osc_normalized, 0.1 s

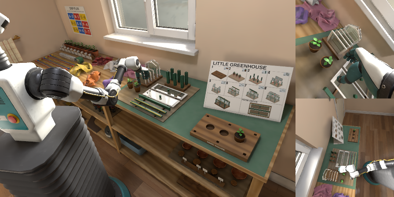R 650 -331 877, 0 -2 -100, 98 -20 0, 66, tips 15 6 125, 21 87 126, 4 87 126, -12 87 122, -28 90 109. Base. Camera -504 -675 1555, 79 22 -58, 18 -98 -13

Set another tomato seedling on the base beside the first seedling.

[0.015, 0.045, 0.001, 0.007, -0.002, 0.035, -0.38, 0.000, 0.000, 0.000, 0.000, 0.000, 0.000, 0.000, 0.000, 0.000, 0.000, 0.000, 0.000, 0.000, 0.000, 0.000, 0.000, 0.000, 0.000]
